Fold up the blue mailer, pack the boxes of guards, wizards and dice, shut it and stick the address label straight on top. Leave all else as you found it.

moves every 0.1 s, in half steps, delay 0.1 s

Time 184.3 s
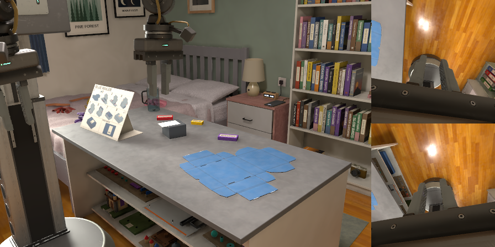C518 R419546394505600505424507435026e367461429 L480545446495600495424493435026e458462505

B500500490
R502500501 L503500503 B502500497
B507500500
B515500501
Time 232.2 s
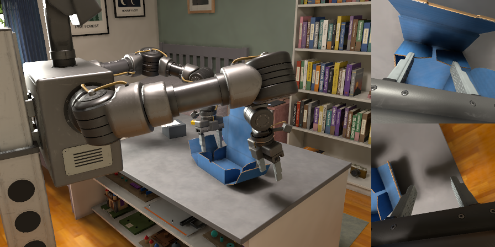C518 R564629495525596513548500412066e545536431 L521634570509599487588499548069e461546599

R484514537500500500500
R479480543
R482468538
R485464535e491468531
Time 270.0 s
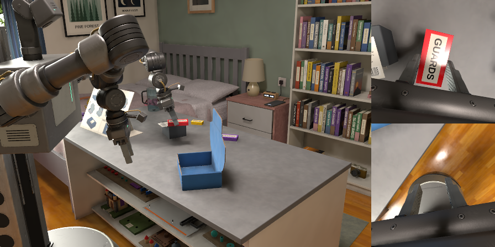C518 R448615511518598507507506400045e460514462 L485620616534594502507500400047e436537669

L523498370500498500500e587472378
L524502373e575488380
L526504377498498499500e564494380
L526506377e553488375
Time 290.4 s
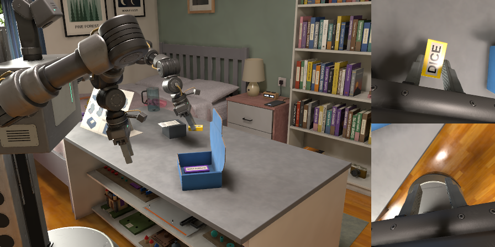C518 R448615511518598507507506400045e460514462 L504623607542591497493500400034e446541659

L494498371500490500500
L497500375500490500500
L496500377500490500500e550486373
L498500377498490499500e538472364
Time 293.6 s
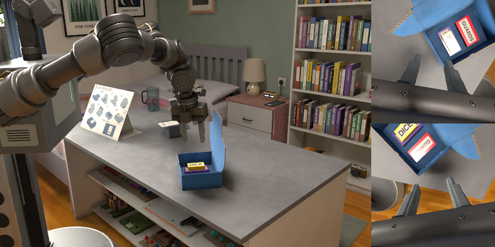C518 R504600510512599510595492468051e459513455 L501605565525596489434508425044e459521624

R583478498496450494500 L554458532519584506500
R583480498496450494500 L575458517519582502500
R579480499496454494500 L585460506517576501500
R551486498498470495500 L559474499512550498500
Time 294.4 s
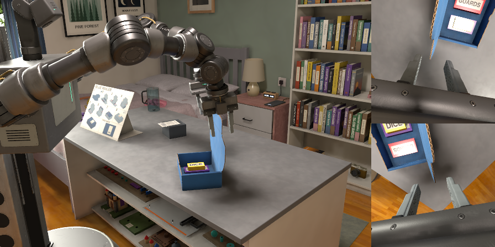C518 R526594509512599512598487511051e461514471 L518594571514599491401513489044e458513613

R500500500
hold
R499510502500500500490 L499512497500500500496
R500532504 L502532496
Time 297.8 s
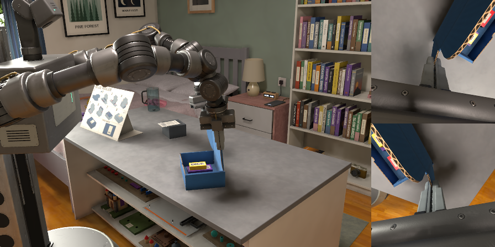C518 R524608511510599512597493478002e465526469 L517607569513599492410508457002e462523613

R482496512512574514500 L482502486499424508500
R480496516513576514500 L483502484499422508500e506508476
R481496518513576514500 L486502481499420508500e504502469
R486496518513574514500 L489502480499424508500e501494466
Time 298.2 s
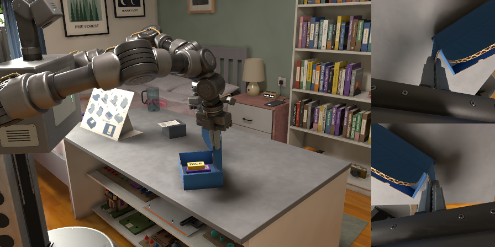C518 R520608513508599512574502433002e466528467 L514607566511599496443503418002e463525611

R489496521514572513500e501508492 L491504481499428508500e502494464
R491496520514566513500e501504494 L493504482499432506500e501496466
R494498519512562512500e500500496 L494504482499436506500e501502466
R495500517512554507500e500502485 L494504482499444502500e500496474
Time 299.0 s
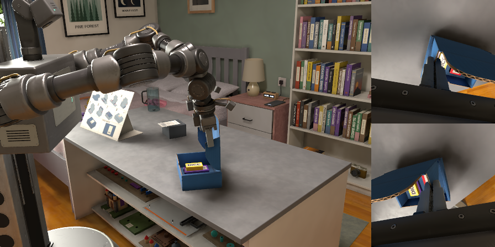C518 R516608518515598515507514401004e466530464 L511608560515599502518499402002e463523603

R466520499510504465500 L468518493502496460500
R467522497509500465500e495536435 L470522494502500460500
R468526499509498465500e496536448 L471524496502500460500
R470528498509498465500e496536457 L471528496504500460500
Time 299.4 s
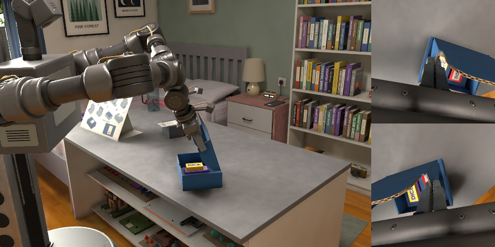C518 R510612518541589518508517402004e465534450 L504612559541591505520496402002e463522608

R470530498509498465500 L474530495504500460500e506510450
R474532495505494463500 L475532498508506462500e502502425
R476534494498484460500 L477534503514514462500e497504401
R481526494494482469500 L483526504516516472500e495504411
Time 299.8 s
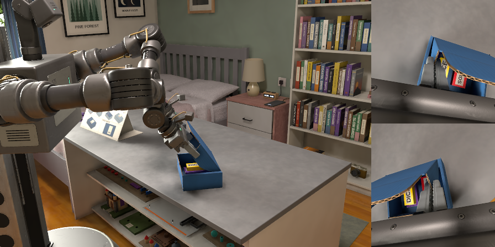C518 R504617517564574521515516402004e465541445 L499617558565575508517496402002e464523598

R488514497495488485500 L491514501510510487500
hold
R498502504
L502502501
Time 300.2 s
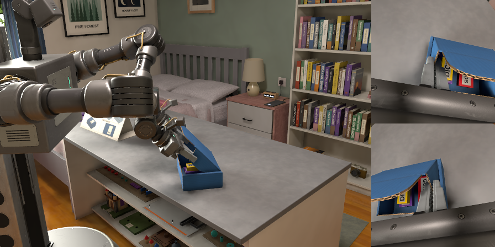C518 R503619516571567522522510403004e465546444 L497619559573568509511501401002e463524586

hold
R499502502504498502519
hold
hold
hold
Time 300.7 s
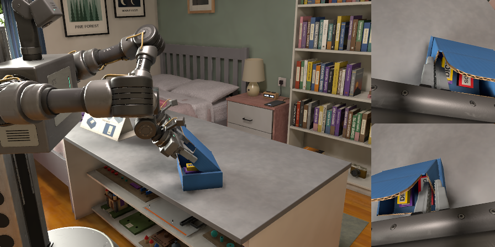C518 R502620516571567523522510403016e465546444 L497619559573568509511501401002e463524586

R498498499
R488490497
R479480493
R465466490
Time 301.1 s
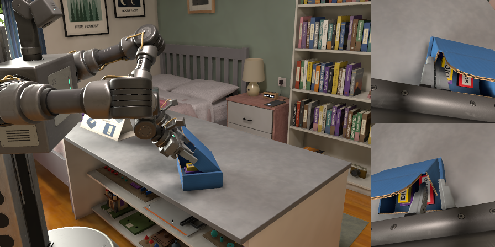C518 R502619516570567524522511403023e465546443 L497619559573568509511501401002e463524586

R457458484
R463462480
R479476472
R509490449
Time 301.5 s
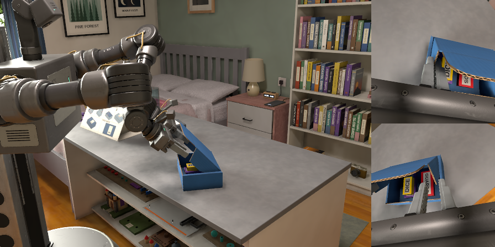C518 R494612513570567524523512403023e464537444 L497619559573568509511501401002e463524586

R533492432499500502500
R557476444496500509500
R570452473494502519500e478458471
R574436501491502527500
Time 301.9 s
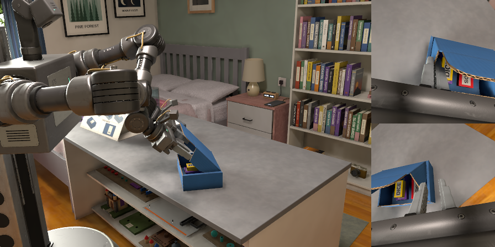C518 R499609502568569523522511403023e458539428 L497619558573568509511501401002e463524586

R568436514489504530500
R535454541486504538500
R498472571486506544500
R468486595482506547500e518436651
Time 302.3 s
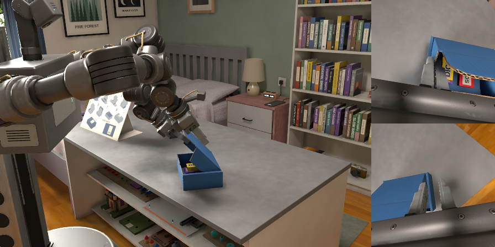C518 R512598505553583517518508402023e459527436 L497619559573568508511501401002e463524586

R458492598483506545500e504432658
R455500585485506539500e494446641
R457508566489504532500e491468609
R460518537494502519500e496488561
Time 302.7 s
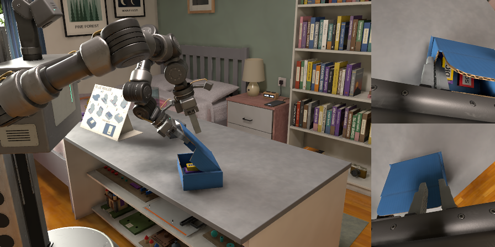C518 R505596523526596505512502401023e461515466 L497619559573568508511500401002e463524586

R467522512
R478518500499500502500
R493508497
hold
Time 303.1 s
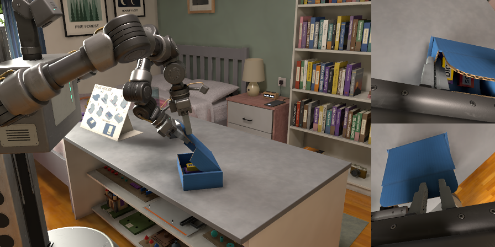C518 R498599527518598502511500401023e461514473 L497619559573568508511501401002e463524586

hold
L500500500500500500500
hold
hold
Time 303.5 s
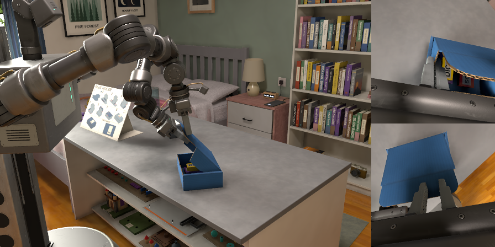C518 R498599527518598502511500401023e461514473 L497619559573568508511501401002e463524586

hold
L500500500500500500521
hold
L500500500
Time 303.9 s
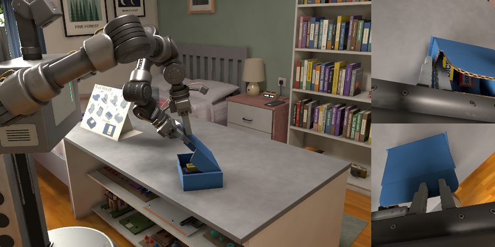C518 R498599527517598502511500401023e461514473 L497619559573568509511501401014e463524586

hold
L496496500
L486488498497500501500
L473476497e481460474
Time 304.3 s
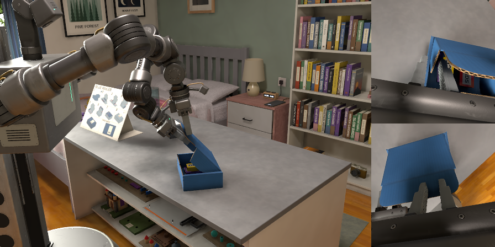C518 R498599527518598502511500401023e461514473 L497619559573568509511501401023e463524586

L460462498e467442455
L455456498
R498500499 L461466505
L481482524
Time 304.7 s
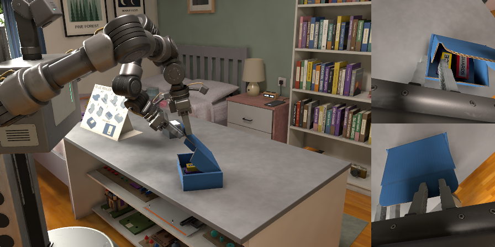C518 R498599527518598502511500401023e461514473 L489612558573568508511500401023e458514580

L504494558
L520500580502504501500
L529504584506518507500
L532510568510534513500e507530709
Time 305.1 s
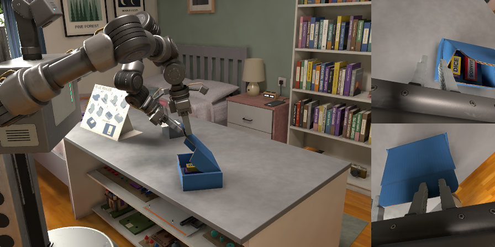C518 R498599527518598502511500401023e461514473 L490611570572569507509501400023e458512589

L528512540513548516500
L524512515514556519500
L522512499516564520500
L523514492518572523500
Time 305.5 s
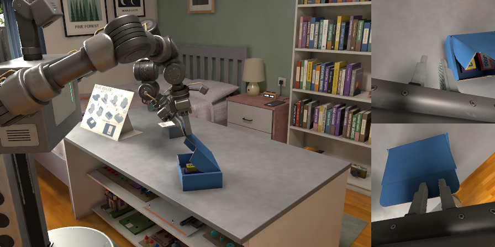C518 R498599528518598502511500401023e461514473 L496613577563577491476509403023e457519627

L523516492519578526500e476526572
L523516492519582528500e487514536
L521516492521582528500e502504501
L520516493521582526500e514500471
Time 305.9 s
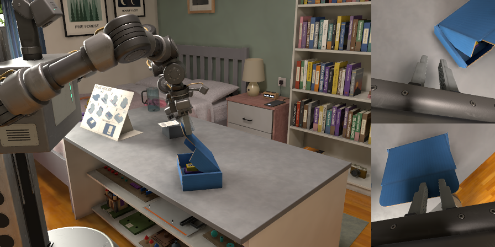C518 R498599528518598502511500401023e461514473 L500616576539589475429512430023e453525643

L519516495521582526500e526496444
L520516500521582526500e533502427
L515512500517564522500e531510433
L506506501508536512500
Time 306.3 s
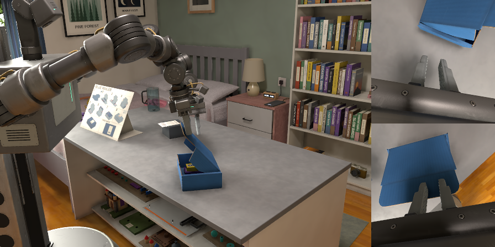C518 R498599527518598502511500401023e461514473 L504620575508597476402503480023e457525634

hold
hold
hold
L502514475502500501523
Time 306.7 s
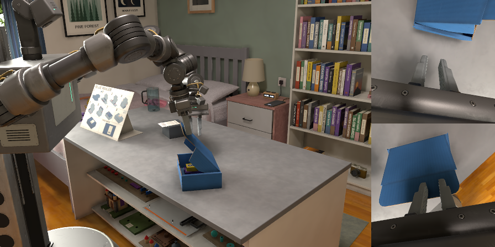C518 R498599528518598502511500401023e461514473 L505620576502597477401500489023e459526629

L503528451
L504536439500500500500
L506534444
L503534458
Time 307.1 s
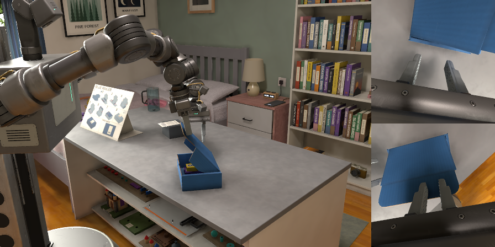C518 R498599527518598502511500401023e461514473 L506625567502597478401499489046e462529623

L502534475
L500532489
L501528498
L498526499
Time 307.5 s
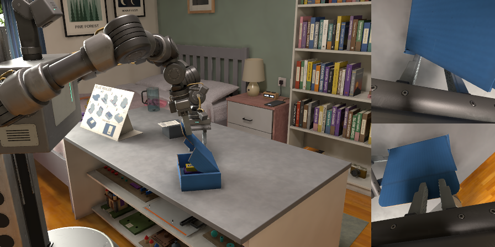C518 R498599527518598502511500401023e461514473 L506632562502597478401500489046e465534618

L500524500
hold
L500522500
hold
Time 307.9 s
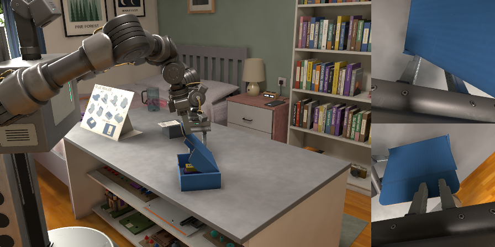C518 R497599528518598502511500401023e461514473 L506633562503597477401500489046e465536618

hold
R476528494
R451556488
R440578488
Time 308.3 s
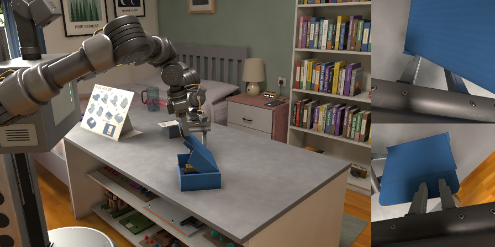C518 R494602527518598502511500401023e461515472 L506633562502597476401500489046e465536618

R449582491
R458588495
R467590495
R477588497
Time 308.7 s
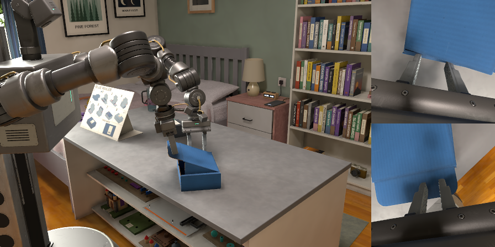C518 R484618525518598502511500401023e464524469 L506633562502597476401500489046e465536618

R486582498e513552510
R490572498e510544507
R490560498e508540508
R490556498e507538505
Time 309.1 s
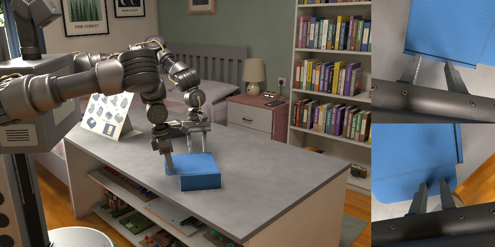C518 R481633525518598502511500401023e467534471 L506633562502597476401500489046e465536618

R487560499
R492564499500500504500
R502552501
R513522501
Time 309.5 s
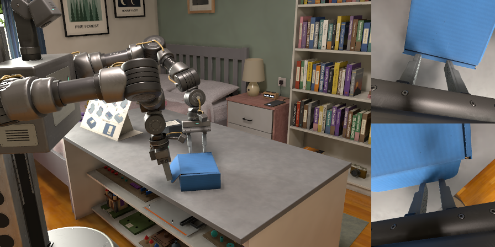C518 R479642525518598502511500401023e468541472 L506633562503597476401500489046e465536618

R522494500
R527466503
R526460505
R528460505
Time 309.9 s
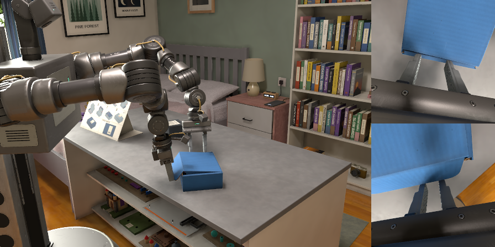C518 R481641525517599502511500401023e468542472 L506633562503597476401500488045e465536618

R528460505
R531458504501500492500
R533462505502500486500
R539472506503500482500
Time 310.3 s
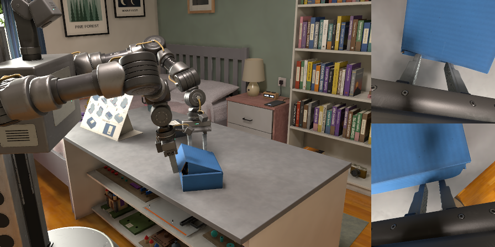C518 R486633525520598502511500401023e468537471 L506633562503597476401500488045e465536618

R543484507502500479500
R549492508502500481500
R547500507503500484500
R535510504
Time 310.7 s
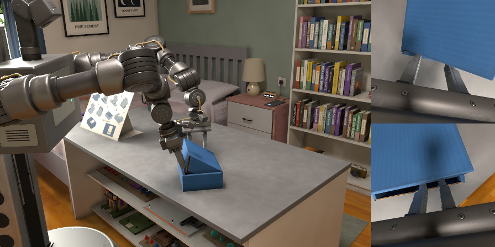C518 R493630526531595503511499401023e467534471 L506633562503597476401500488045e465536618

R518520503e502510505
R504524500
R498522499
R498514499
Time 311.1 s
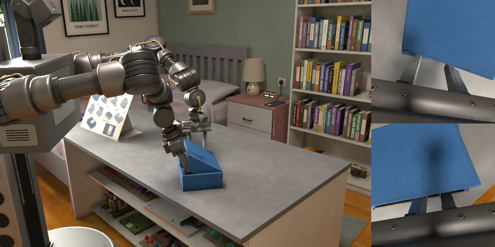C518 R495634526534594504511500401023e468536472 L506633562503597476401500488045e465536618

hold
hold
hold
L496486505
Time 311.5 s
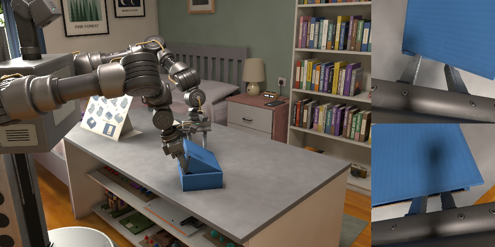C518 R495635526534594504511500401023e468537472 L506633562503597476401500488045e465536618

L496448509
L504408506
L507398499498500499500
L510430465486500498500
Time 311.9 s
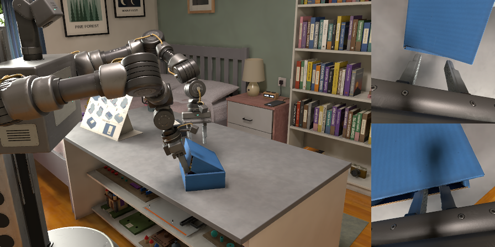C518 R496635526534594504511500401023e468537472 L507621563502597477401500489046e463530619

L511474439475500498500
L506516444477500499500
L503534467486500498500
L502546486
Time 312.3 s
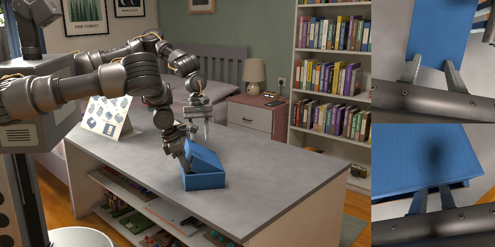C518 R495635526534594504511500401023e468537472 L508617554504593464401500489046e463529621

R499496502 L501552494
R491480501 L501542498
R484462497 L500526500
R477446488501504498500 L500510500
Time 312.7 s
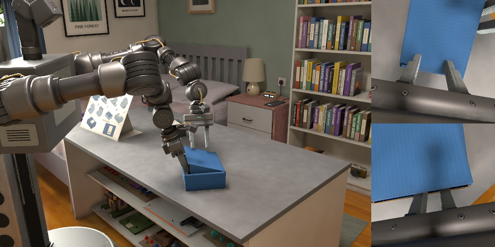C518 R494633526534594504511500401023e468536472 L508625553503593463401499489046e464535620

R474440478503510497500 L500510500
R474436459507518494500 L501522503
R478434440511524494500 L501532503
R477432432512530492500e476442433 L498536504
